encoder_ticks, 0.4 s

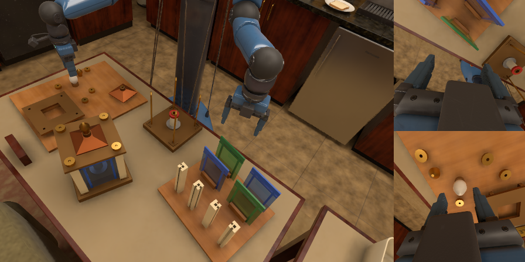R joints 19 1 85 0 -86 -166, 419 -332 97, 0 0 -100, 55 84 0, 53. L joints 21 16 89 0 -105 -21, 500 377 221, 0 0 -100, 0 -100 0, 94. Torso joints 836. Base. Camera 1026 358 765, -62 -13 -77, -36 93 13
2265,2060,3018,2049,1067,162,53,2288,2226,3060,2048,858,1808,94,836,0,0,2048

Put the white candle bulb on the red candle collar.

2262,2080,2908,2049,1156,165,53,2288,2226,3060,2048,858,1808,94,836,0,0,2048
